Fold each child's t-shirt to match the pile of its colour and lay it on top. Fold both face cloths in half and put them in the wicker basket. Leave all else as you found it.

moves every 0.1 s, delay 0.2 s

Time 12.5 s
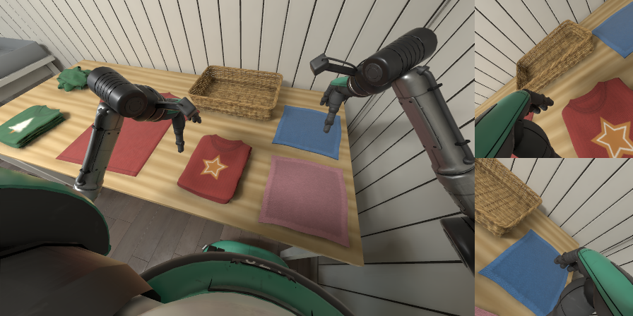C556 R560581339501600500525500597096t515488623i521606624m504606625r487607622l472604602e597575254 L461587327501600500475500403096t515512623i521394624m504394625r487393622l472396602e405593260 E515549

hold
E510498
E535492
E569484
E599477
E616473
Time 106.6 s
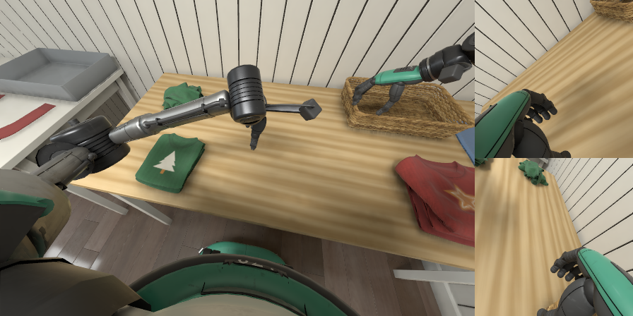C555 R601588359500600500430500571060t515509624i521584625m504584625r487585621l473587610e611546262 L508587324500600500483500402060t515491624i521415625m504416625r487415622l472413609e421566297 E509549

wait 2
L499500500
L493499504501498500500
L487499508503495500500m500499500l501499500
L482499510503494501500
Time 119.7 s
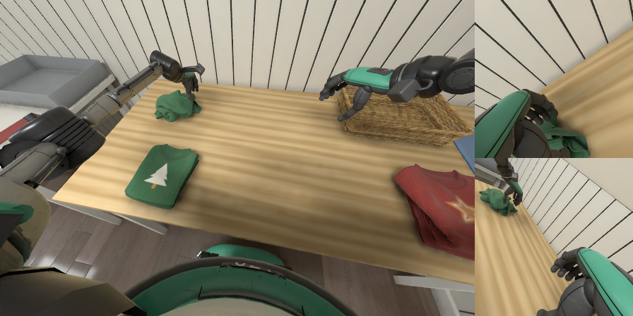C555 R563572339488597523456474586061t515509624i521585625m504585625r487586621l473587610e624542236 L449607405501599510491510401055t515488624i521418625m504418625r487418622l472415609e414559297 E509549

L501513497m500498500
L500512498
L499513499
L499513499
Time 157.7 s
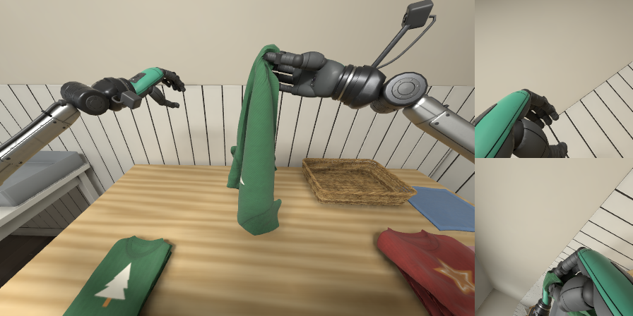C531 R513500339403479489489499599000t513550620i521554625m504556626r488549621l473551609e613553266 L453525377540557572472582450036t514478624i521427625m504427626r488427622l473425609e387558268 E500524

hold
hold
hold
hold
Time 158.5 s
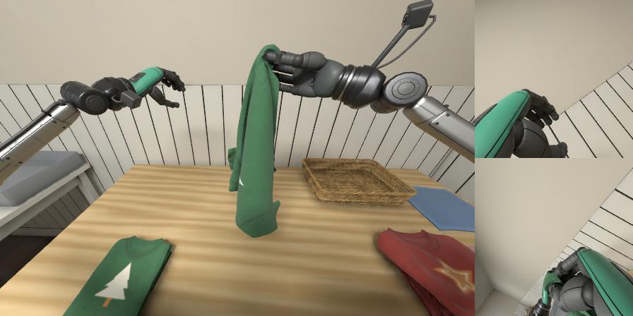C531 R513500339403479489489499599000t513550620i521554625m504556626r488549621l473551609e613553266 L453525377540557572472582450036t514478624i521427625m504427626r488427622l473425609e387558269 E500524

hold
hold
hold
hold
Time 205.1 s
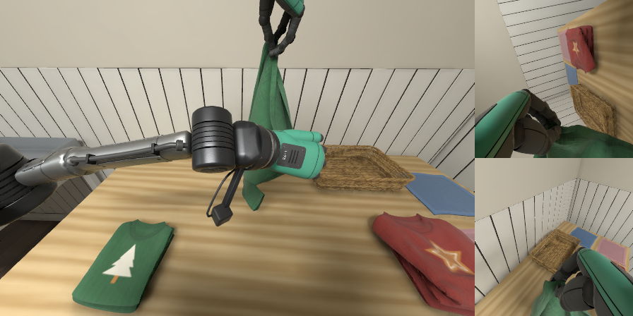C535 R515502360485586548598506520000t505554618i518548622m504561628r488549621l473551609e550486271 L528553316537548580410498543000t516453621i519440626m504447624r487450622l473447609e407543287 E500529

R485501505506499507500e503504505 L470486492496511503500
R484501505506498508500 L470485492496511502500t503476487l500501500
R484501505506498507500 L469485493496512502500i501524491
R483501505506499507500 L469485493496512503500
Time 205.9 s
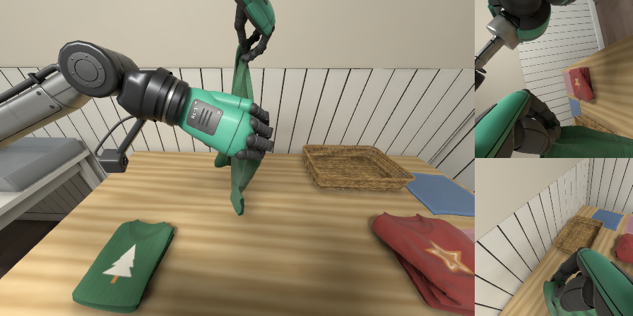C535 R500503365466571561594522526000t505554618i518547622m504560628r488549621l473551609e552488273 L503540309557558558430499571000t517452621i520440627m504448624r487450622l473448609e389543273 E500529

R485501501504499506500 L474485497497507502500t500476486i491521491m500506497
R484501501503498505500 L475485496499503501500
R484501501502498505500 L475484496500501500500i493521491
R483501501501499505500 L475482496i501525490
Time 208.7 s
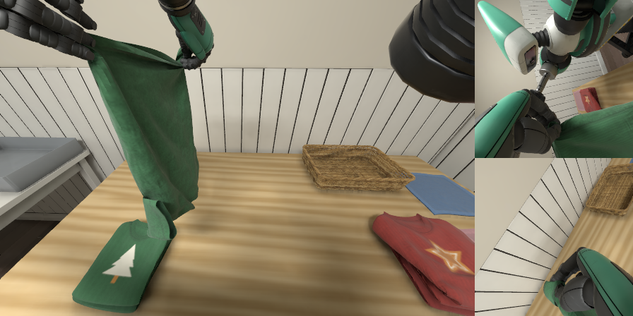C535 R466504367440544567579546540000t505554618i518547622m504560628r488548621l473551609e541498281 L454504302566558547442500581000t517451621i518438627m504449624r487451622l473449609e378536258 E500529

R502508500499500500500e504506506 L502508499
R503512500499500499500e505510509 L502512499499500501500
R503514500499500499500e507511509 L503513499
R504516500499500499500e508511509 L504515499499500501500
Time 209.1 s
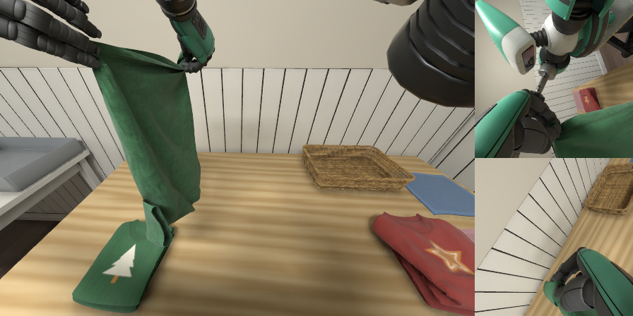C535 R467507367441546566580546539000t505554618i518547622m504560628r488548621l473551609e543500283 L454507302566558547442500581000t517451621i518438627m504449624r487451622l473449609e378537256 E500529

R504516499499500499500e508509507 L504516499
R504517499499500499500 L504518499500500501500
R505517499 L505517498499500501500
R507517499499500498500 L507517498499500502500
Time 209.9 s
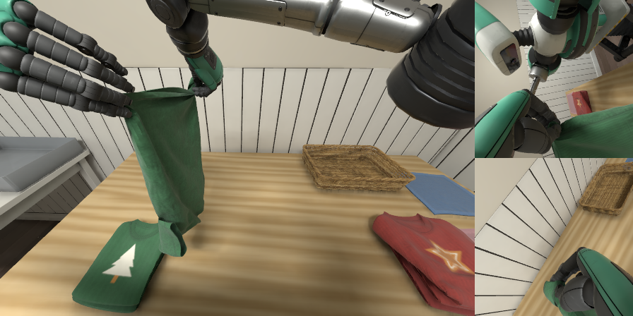C535 R472523367443551564581544537000t505554618i518547622m504560628r488548621l473551609e551506288 L460522301564562546442500581000t517451621i518438627m504449624r487451622l473449609e375541251 E500529

R518519497498500498500 L519519496499499502500
R521520497498500498500 L521519496499499501500
R522521497498500498500 L522520496499500501500
R523520497498500498500e522504499 L524520496499500502500
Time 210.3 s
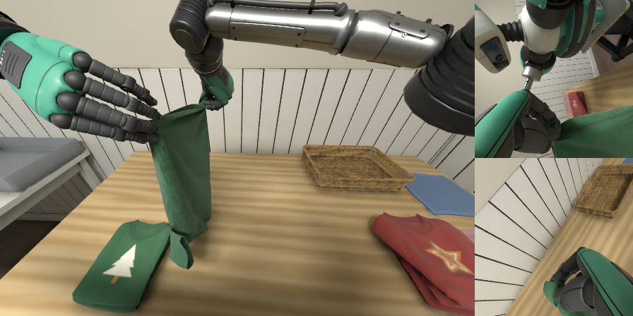C535 R480532366444554563583543536000t505554618i518547622m504561628r488548621l473551609e559508289 L467531300562564546440500580000t517450621i518438627m504449624r487451622l473449609e375542251 E500529

R524520497498501498500e521503498 L525521496499499502500
R525520496498501498500e521505498 L526521496499499501500
R525521496498500498500e523506497 L526521495499499501500
R526521496498500498500 L527521495499499501500
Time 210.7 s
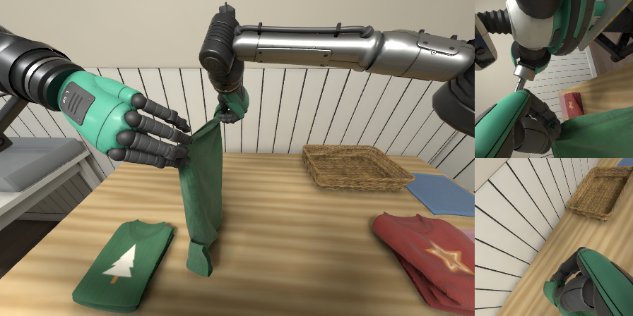C535 R490541364446557562584542535000t505554618i518547622m504561628r488548621l473551609e569510288 L478540299560566545440500580000t517450621i518438627m504449624r487451622l473449609e377544255 E500529

R526520496499500498500 L528521496499500501500
R526522496498500498500 L528522496499500501500e510503516
R526522496498500498500 L527521495499499502500
R525521496498500498500 L526521495
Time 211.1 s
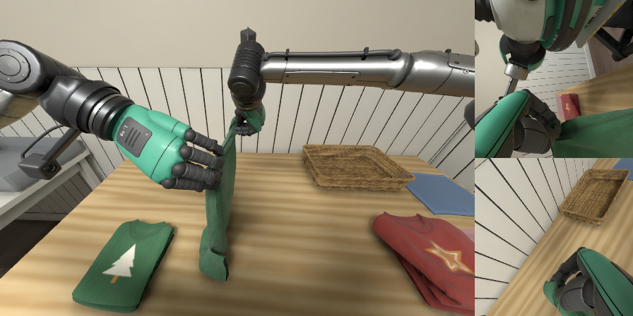C535 R502550362448560560585540534000t505554618i518547622m504561628r488548621l473551609e579514287 L490550297558568544439500579000t517450621i518438627m504449624r487451622l473449609e380546262 E500529

R525521497498500498500 L526521496499499501500
R524521497498500498500 L524521496499499501500
R523521497498500498500e515504493 L523521496499499502500
R522520497498500498500e514504493 L523521496499499502500
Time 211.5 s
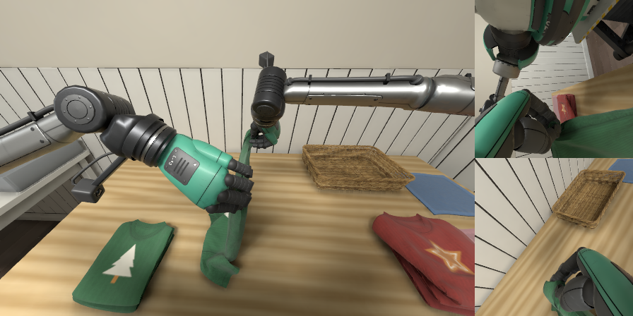C535 R513560361449563558586539533000t505554618i518547622m504561628r488548621l473551609e588518284 L501560295556570544438500578000t517450621i518438627m504449624r487451622l473449609e386549269 E500529

R521520497497500499500 L523521497499499501500
R522522497496500499500 L523522497499499501500
R523522497496500499500 L523522497499499502500e517503516
R523522497496500498500 L524523497499499502500e518502516
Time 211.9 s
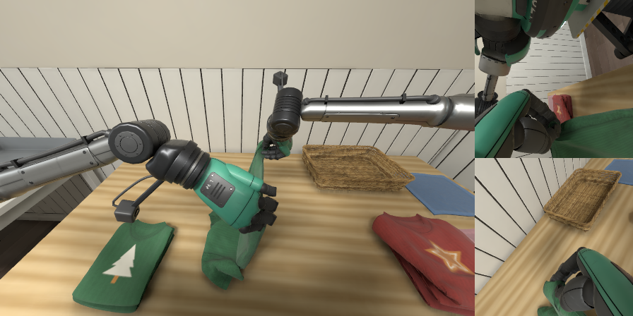C535 R522570359450567555587539531000t505554618i518547622m504561628r488548621l473551609e594521281 L511569294554572544437500578000t517450621i518438627m504449624r487451622l473449609e392552276 E500529

R524523497496500498500 L525524497498499502500
R524523497496499499500 L525524497
R524524497496499499500 L525524496499498501500
R525524497496500498500e512507491 L525524496499498502500
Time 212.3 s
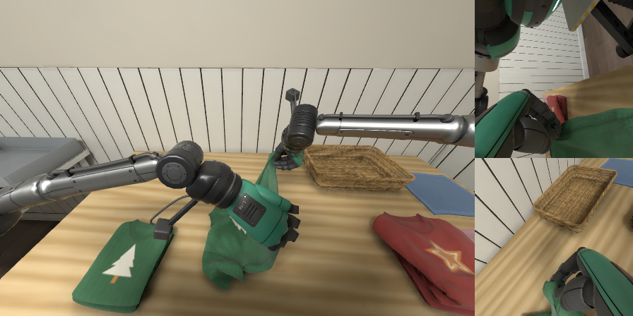C535 R532580358451571551587539529000t505554618i518547622m504561628r488548621l473551609e601526278 L521580292551575542436500577000t517450621i518439627m504449624r487451622l473449609e401554282 E500529

R525525497496500498500e511506491 L525525497499499502500
R524523497497500499500e510507491 L525525497499499501500
R524524497497500499500 L525525497499498501500
R524523497496500499500 L525524497499498502500
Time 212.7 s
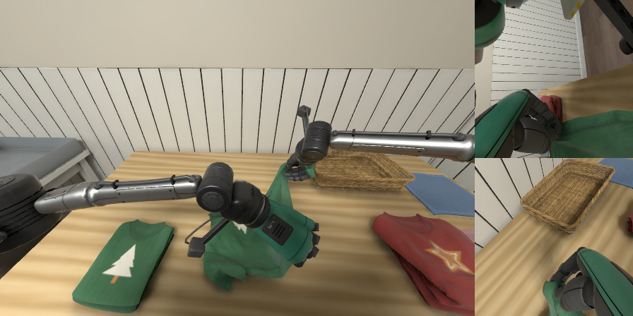C535 R543591357453575546588539527000t505554618i518547622m504561628r488548621l473551609e606529274 L532590291549577542435500576000t517450621i518439627m504449624r487451622l473449609e411558288 E500529

R524525497496500498500 L525525496498499502500
R524523498496500498500 L525524497498499501500
R523523497496500499500 L524524498499499501500
R522522497496500499500 L522523497499499502500
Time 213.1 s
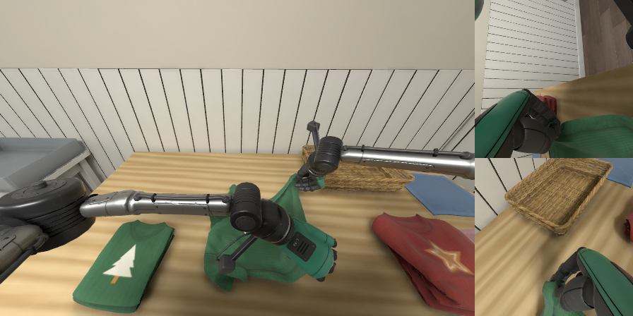C535 R554602355454579542589538525000t505554618i518547622m504561628r488548621l473551609e610534271 L543601289546579541433501574000t517450621i518439627m504449624r487451622l473449609e422563291 E500529

R522521497497499499500 L522522497499499502500
R521520497497499499500 L522521497499498501500
R520520498496500499500e502503498 L521520497499498501500
R519519498496500498500 L519520497499499502500e522506501
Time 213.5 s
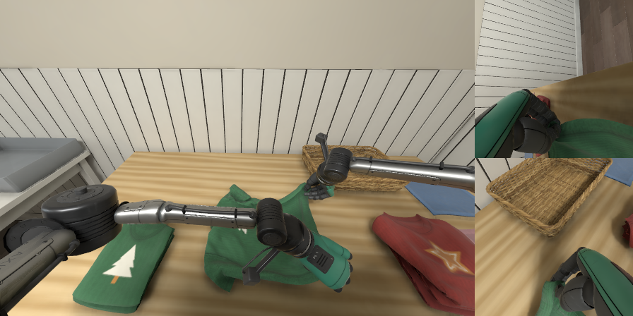C535 R563611354455581537589539524000t505554618i518547622m504561628r488549621l473551609e613537267 L552611288543581540432500573000t517450621i518439627m504449624r487451622l473449609e433568292 E500529

R518517498496500498500 L518518498499499502500
R517516498496500499500 L517515498499499501500
R516516498496500499500 L516516497499499501500
R514514498497499499500 L515515497499499501500
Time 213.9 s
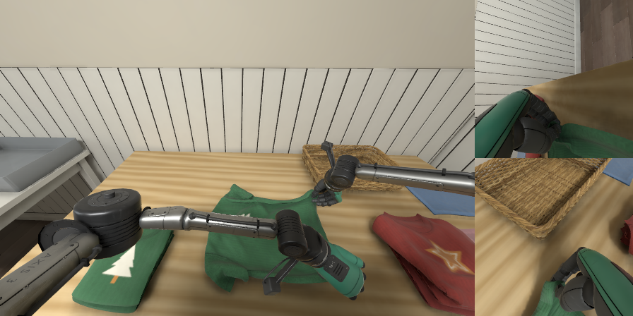C535 R571619353456584532590538522000t505554618i518547622m504561628r488549621l473551609e613538267 L560619287540583539430500572000t517450621i518439627m504449624r487451622l473449609e442570291 E500529

R513513499497499498500 L513513498498499502500
R511511499496500498500 L511511498
R509509499496500499500 L510509498499499501500
R505505499 L506505499
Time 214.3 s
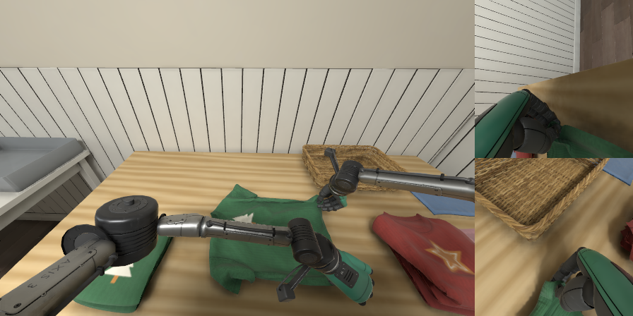C535 R577625352458587527590538520000t505554618i518547622m504561628r488549621l473551609e613540267 L566625286538585538429500571000t517450621i518439627m504449624r487451622l473449609e449573290 E500529

hold
R500500500
hold
hold
R500499500
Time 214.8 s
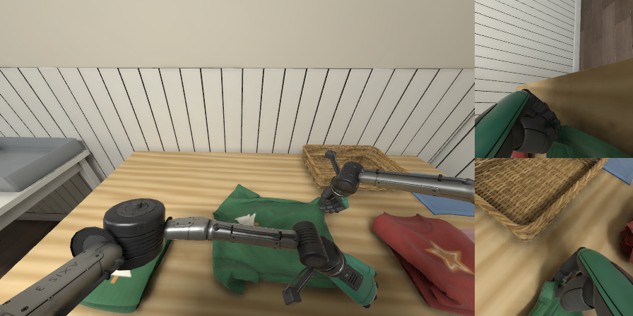C535 R579627352458587525590538520000t505554618i518547622m504561628r488549621l473551609e613541267 L568626286537585538429500570000t517450621i518439627m504449624r487451622l473449609e451574289 E500529

Lt502478487
Rt512510496i502494498m501487494r500503501l500502500 L500500500t501485493i502521492m500504498r500498500l499498500
R500500500t511495503i502502501m500492496r500506501l500505500 L500501500t499501500i503512496m500498500r500494500l499494500
Rt510484506i502509503m500496497r500508500l499508500 Lt498512503i502505498m500494501r500493500l501494500
Rt510482507i501512504r500507500l500505500 Lt496514504i501505498r500493500l500494500
Rt511481507i501513504m500496497r500506500l500504500 Lt496512503m500494501r500496500l500496500
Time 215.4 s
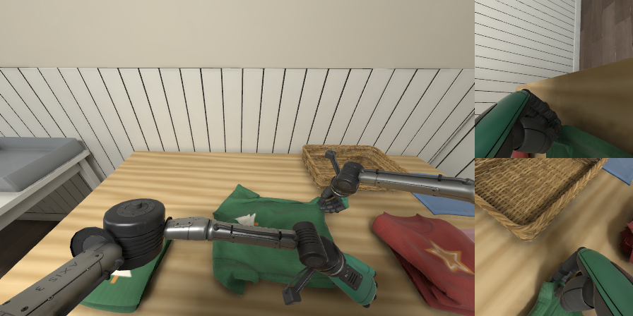C535 R579627352458587525590538520000t506553618i520546622m504561628r488552622l473555609e613541267 L568627286537585538429500570000t518452621i521439627m504448624r487447622l472445609e451574289 E500529

Rt510485504i501510502m500499498r500506500l500503500 Lt498508502i500499500m500496501r500496500l499495500
R500500500t501495500i500504500m500502499r500507500l500504500 Lt500504500i500497500m500497500r500497500
Rt498501499i500500499r499505500l500502500 L499501500t501501500l500497500
Rt497500499i500502499m500505500r499507500l500504500 Lt501502499i500495500m500497499r500496500l500496500
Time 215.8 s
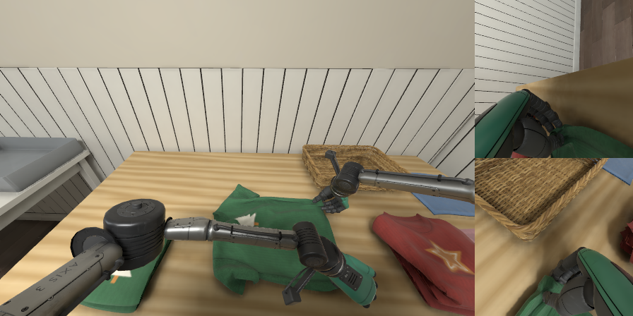C535 R579627352458587525590538520014t518531626i521561626m504558625r488559621l472560609e613541267 L568627286537585538429500570010t514467625i521443625m504441626r487441622l472439609e451574289 E500529

R501501500t498500500i500501500 L500501500t500501500i500497500m500498500r500498500l500498500
Rt499495500i500505500m500507500r500508500l500506500 L500501499t500505500i500495500m500495500r500495500l500495500
Rm500504500r501502501 L500501499i500496500r500496500
Rr501499501
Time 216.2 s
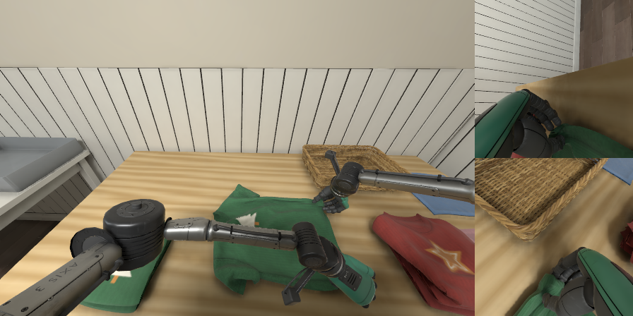C535 R579627352458587525590538520017t515531625i521562625m504563625r487567621l472565609e613541267 L568627286537585538429500570015t515468624i521438625m504438625r487438622l472436609e451574289 E500529

Rm500500501
Rr500498500
R501499500t500498500i500502500m500501500r500501500l500502500 Lt500502500i500498500m500498500r500498500l500498500
R503498500 L501498499
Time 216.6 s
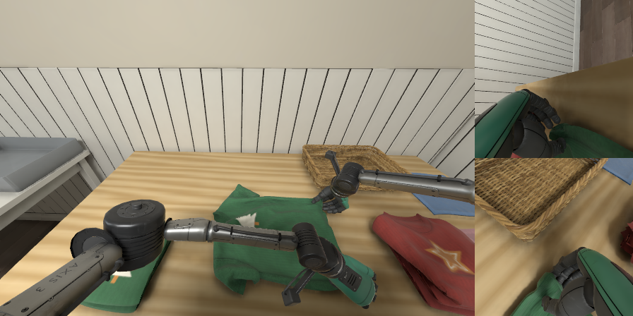C535 R579627352458587525590538520024t515528625i521565625m504566626r488567622l472568609e613541267 L568628286537585538429500570023t515472624i521434625m504435625r487434622l472432609e451574289 E500529

R504497500t500498500i500502500m500502500r500502500l500502500 L503497498t500502500i500498500m500498500r500498500l500498500
R506496500t500497500i500503500m500503500r500503500l500503500 L505495497t500503500i500497500m500497500r500497500l500497500
R508495500r500502500l500502500 L507494496i500498500e506503497
R510493500t500496500i500504500m500504500r500503500l500504500 L507492495t500504500i500496500m500496500r500496500l500496500e506506496
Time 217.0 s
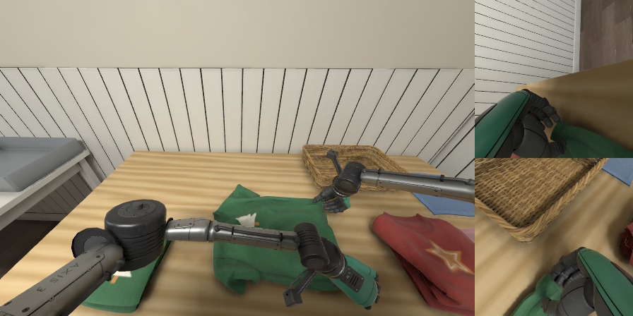C535 R581626352458587525590538520028t515525625i521568625m504568625r488569622l472571609e614541266 L569626285537585538429500570027t515474624i521432625m504432625r487431622l473429609e452574289 E500529

R510491500t500498500i500502500m500502500l500502500 L507491495i500498500m500498500r500498500l500498500e506505497
R508491500t501496500i500504500m500504500r500504500l500504500 L505489496t500504500i500496500m500496500r500496500l500496500e505501499
R506490500t501498500i500502500m500502500r500502500l500502500 L504488497500499500500i500498500m500498500r500498500l500498500
R504488500500498497500t500497500i500503500m500503500r500503500l500503500 L502486500498497502500t500503500i500497500m500497500r500497500l500497500
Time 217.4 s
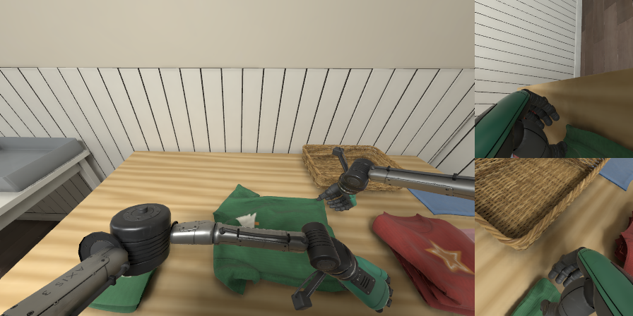C535 R584623352458587525590538520036t515522625i521572625m504572625r488572622l472575609e615540264 L572623283537585538429500570035t515478624i521428625m504428625r487427622l473426609e455575288 E500529

R503485499500496494500 L500484503496495503500
R502481499500495493500t500497500i500502500m500502500r500502500l500502500 L497481506496495504500t500502500i500498500m500498500r500498500l500498500
R501479499500495493500i500502500m500502500r500502500l500502500e500490499 L496478508496495504500t500502500i500498500m500498500r500498500l500498500
R501478499500495493500t500498500 L496476511495494503500t500502500m500498500
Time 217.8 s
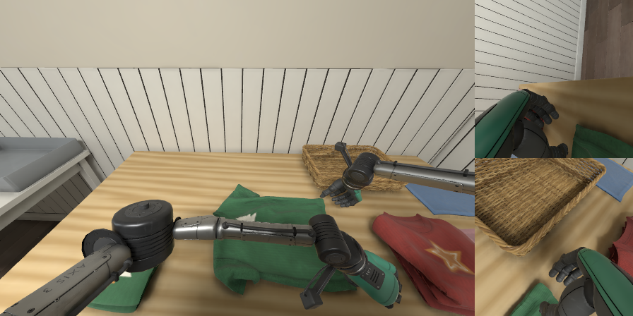C535 R586617352463590523592532524041t515519625i521575625m504575625r488575622l472577609e616538262 L572616284531588536425500566041t515481624i521425625m504425625r487424622l473423609e456572289 E500529

R500478498500495492500t500498500i500502500m500502500r500502500l500502500 L495477512495494503500t501503500i500498500m500498500r500498500l500498500
R501480498501495493500 L494479512496494504500e499481507
R500484499501495494500 L494482511496494504500e498476509
R501491499500497496500 L496489507e498484506
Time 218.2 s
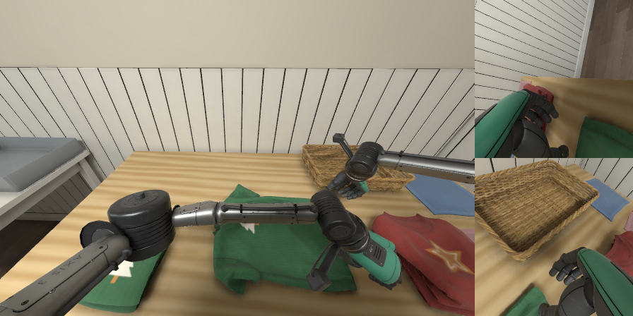C535 R587608351471593521592522531046t515517625i521577625m504577625r488577622l472580609e617534261 L569607289524592532419500559046t515484624i521423625m504423625r487422622l473420609e456566291 E500529

L498497503
R500499500
hold
hold
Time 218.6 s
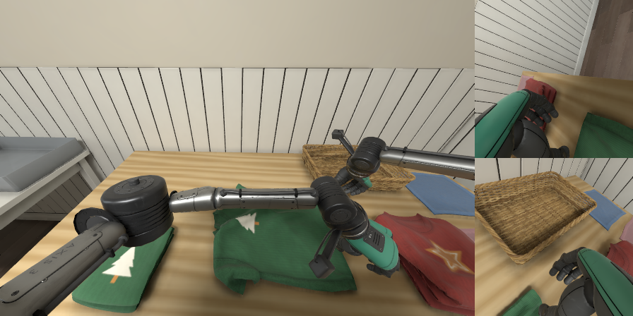C535 R587605351474594520592518534047t515516625i521577625m504578625r488578622l472580609e617534260 L568604291521593531418500557047t515484624i521423625m504423625r487422622l473420609e456562293 E500529

hold
R500496500500496497500t500499500i500501500m500501500r500501500l500501500 L495494505497494499500i500499500m500499500r500499500l500499500
R500491499500493494500r500502500 L489489510495487498500t500501500l500498500
R500489499500491493500l500501500 L483487513494485498500m500499500
R500489499499491494500t500498500i500501500m500501500l500501500 L480487513494485498500t500501500i500499500m500499500r500499500
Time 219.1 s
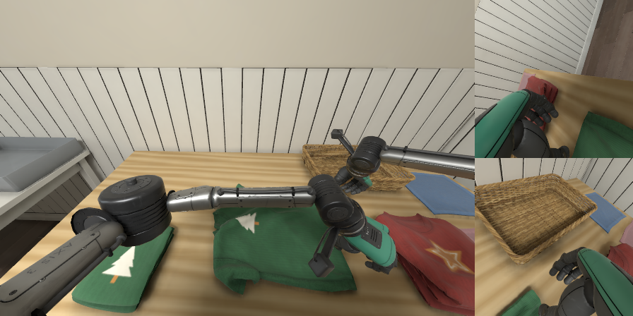C535 R587603351477595519591514539048t515516625i521578625m504578625r488579622l472581610e617533260 L566602293519594529413503549047t515484624i521422625m504422625r487421622l473419609e452562293 E500529

R500491498499491494500 L477488514494485498500t500501500
R500491499500491494500i500502500m500501500r500501500l500502500 L475488515494486498500t500502500i500498500m500498500r500498500l500499500
R500491499500491493500 L472489515494486498500t500501500
R500491498500491493500t500499500m500501500r500501500 L469489515494485498500t500501500l500499500
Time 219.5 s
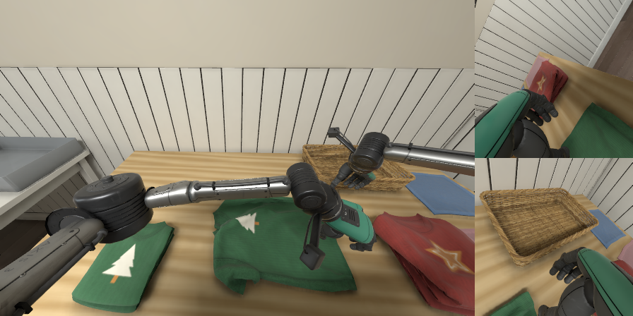C535 R588599350483597516586506551050t515514625i521579625m504579625r488580622l472582610e618532259 L556596299517596524404509528050t515486624i521421625m504421625r487420622l473418609e442562294 E500529

R500492498500491494500 L467489515494485498500t500501500
R500492499499491494500t500498500i500501500m500502500r500501500l500501500 L466490515494486498500i500499500m500499500r500499500l500499500e467497495
R500493499499491494500e503502496 L465491515494486498500t500501500
R500494499500491494500i500502500r500502500 L464491515494485498500t500501500i500499500m500499500r500499500l500499500
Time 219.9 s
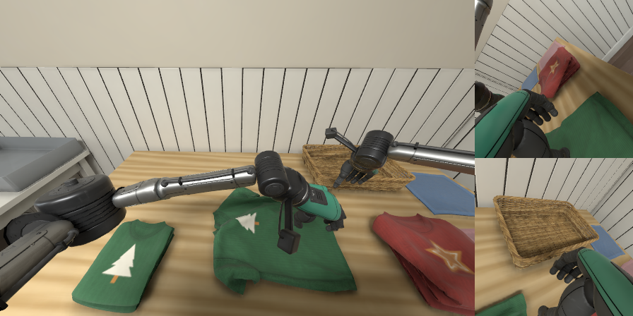C535 R588596349491599513578499562052t515513625i521580625m504580625r488581622l472583610e618532257 L542592305515597519401514505052t515487624i521420625m504419625r487419622l473417609e428562293 E500529

R500495498500491493500 L464493515494485499500t500501500
R499494498500491493500t500499500m501501500l500501500 L465493516494486499500t500502500i500499500m500499500r500499500l500499500
R500496498500491494500 L465495515494486498500
R500497498500491494500i500501500m500501500r500501500 L466496514494485498500i500498500m500499500r500498500l500499500
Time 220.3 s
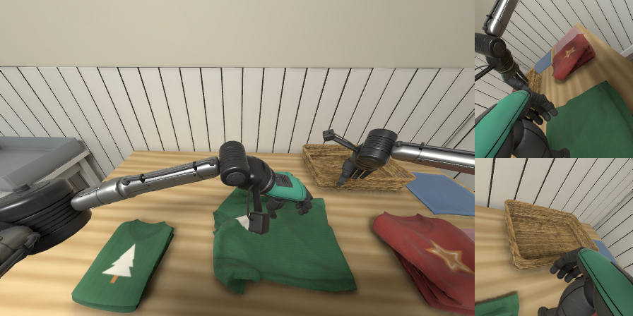C535 R588593349500599512569492572055t515512625i521582625m504582625r488582622l472584610e619532255 L526588312514598513403517482054t515488624i521419625m504419625r487418622l473416609e414561288 E500529

R499498498499491494500l501501500 L468497514494485498500
R499498498499491494500t501499500m500501500r500501500 L470498514495486499500t500501500m500499500l500499500
R500499498500490496500 L471499513496486500500e481494488
R500500498500489499500t500498500i499501500m500501500r500501500l500501500 L472500512498486500500t500501500m500499500
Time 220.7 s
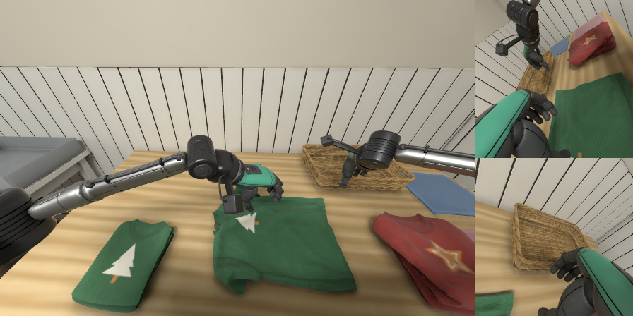C535 R589592348507599511557487581057t515511625i522583625m504583625r488583622l473586609e620533253 L512587318515598508410517460057t515489624i521417625m504418625r487417622l473415609e403561282 E500529

R500500498500489500500t500499500 L472501512500486500500
R500500497500489500500t500499500i500501500m500501500r500501500 L471503512500486501500t500501500i500499500m500499500r500499500l500499500
R499500497501489500500 L470503514500486501500
R499501498501489500500t500499500i500501500m500501500r500501500 L470503514500486501500t500501500m500499500
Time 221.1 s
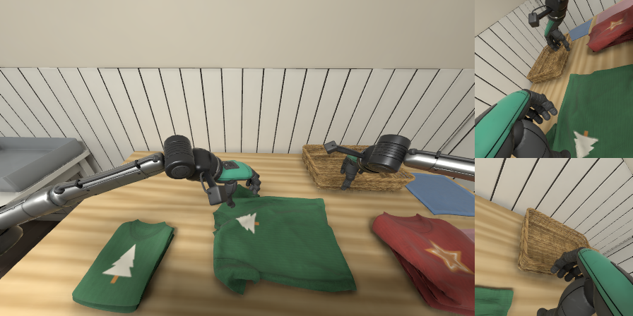C535 R588593347506599512543486589059t515510625i521583625m504583625r487584622l473587609e622535249 L500588323513599509421516441058t515490624i521417625m504417625r487416622l473414609e395560276 E500529

R499501498500489500500 L469504513500486501500
R499501497500489500500t500499500i500501500m500501500r500501500l500501500 L470505512500486500500t500501500i500499500m500499500r501499500l500499500
R499501497500489501500 L471505512500486500500
R499502497500490501500t500499500i500501500m500501500r500501500 L471504512499486501500t500501500m500499500r500499500
